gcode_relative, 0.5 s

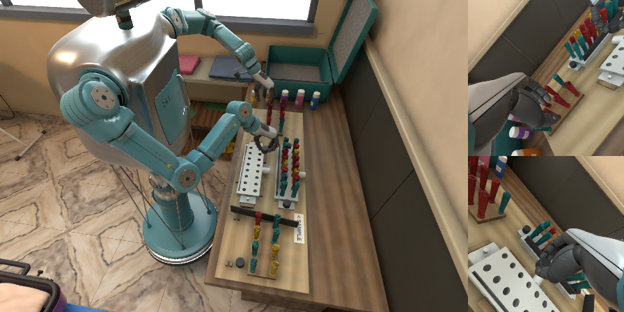R 451 47 922, 0 0 -100, 98 21 0, 18, tips 16 30 124, 20 62 125, 5 64 125. L 418 316 955, 0 0 -100, -98 20 0, 31, tips 15 -24 125, 21 -70 125, 4 -70 125. Base. Camera 454 -644 1628, -12 66 -74, 98 17 -1

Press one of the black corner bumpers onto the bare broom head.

T1 G91 G1 X-35.5 Y89.9 Z-34.3 A0.0 B0.0 C0.0 S3.2
T2 G91 G1 X0.0 Y0.0 Z0.0 A0.0 B0.0 C0.0 S30.4
